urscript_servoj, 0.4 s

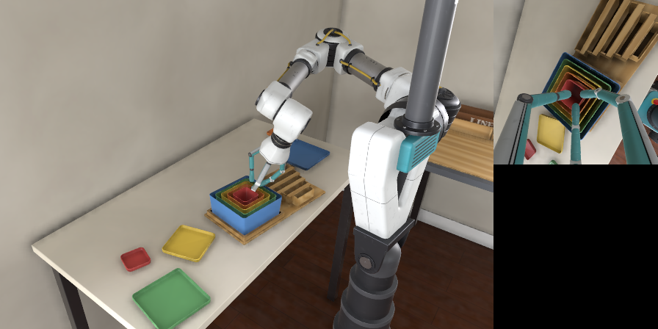R joints 103 17 -98 126 -109 89 111, 407 36 138, 44 -1 -90, -90 2 -44, 20, tips 0 -17 200, 14 8 199, -14 8 200. Torso joints 351. Base. Camera -304 787 844, 60 -60 -53, -70 -71 1
servoj([1.8043, 0.3045, -1.7174, 2.1967, -1.9080, 1.5489, 1.9399])
rq_move(226)
set_thumb([0.000, -0.017, 0.200])
set_index([0.014, 0.008, 0.199])
set_middle([-0.014, 0.008, 0.200])
set_torso([0.351])
set_base([0.000, 0.000, 0.0000])

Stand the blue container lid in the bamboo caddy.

servoj([1.8032, 0.3044, -1.7186, 2.1933, -1.9096, 1.5469, 1.9365])
rq_move(225)
set_thumb([0.000, -0.016, 0.200])
set_index([0.014, 0.009, 0.200])
set_base([-0.087, -0.051, 0.0014])
